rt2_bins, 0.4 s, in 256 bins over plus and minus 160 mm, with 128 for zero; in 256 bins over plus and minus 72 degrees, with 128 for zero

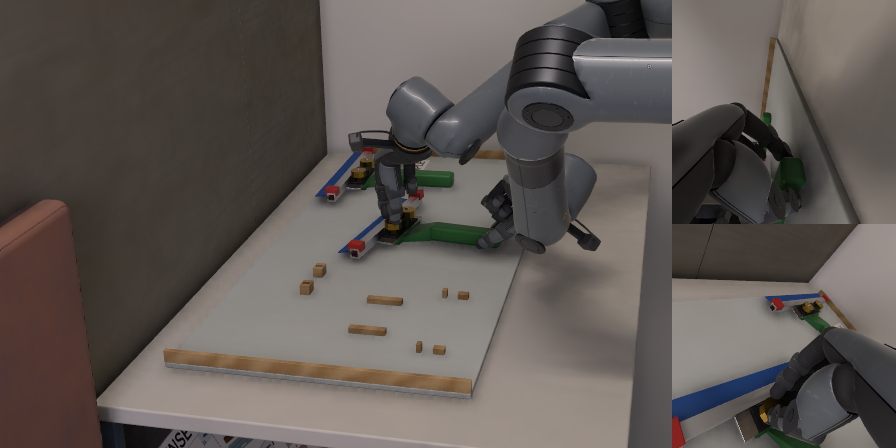R 666 -204 54, 3 -4 -100, 46 -89 4, 6, tips 16 35 124, 24 58 125, 6 57 124, -13 40 67. L 521 -211 25, 69 -12 -71, -2 98 -18, 10, tips 15 -28 123, 25 -64 125, 6 -45 63, -14 -43 56. Camera 237 1329 650, 30 -88 -36, -95 -30 -5

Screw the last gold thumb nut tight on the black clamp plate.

0 128 129 128 128 129 95 249 129 129 128 128 128 128 128 128 128 128 128 128 128 128 128 128 128 128 255 128 128 128 128 128 128 128 128 128 128 128 128
